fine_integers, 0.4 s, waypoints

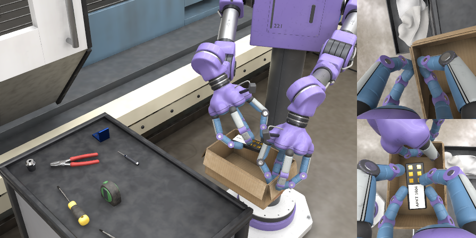R 792 -101 1132, 31 54 -78, 34 -83 -44, 54, tips 0 -45 179, 20 0 171, 8 29 174, -29 -9 175. L 885 -6 1061, 43 -17 -89, -2 -98 18, 13, tips 0 14 174, 13 -9 175, 2 -18 173, -12 7 174. Camera 1859 -53 1950, -79 -20 -58, -24 97 -1
79173,-10121,113189,-25292,-3357,-5469,5447,0,-4465,17891,2017,13,17057,847,2943,17425,-2938,-923,17452,88532,-595,106116,28848,262,6562,1273,0,1415,17446,1264,-935,17512,169,-1818,17251,-1169,727,17425

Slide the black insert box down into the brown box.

80336,-8126,105740,-25369,-3374,-5439,3870,0,-4474,17889,2044,13,17073,-34,1813,16914,-1817,-36,16943,88517,-594,106144,28833,270,6530,0,0,-497,16170,-1939,-35,15010,-35,575,15552,1812,25,15064
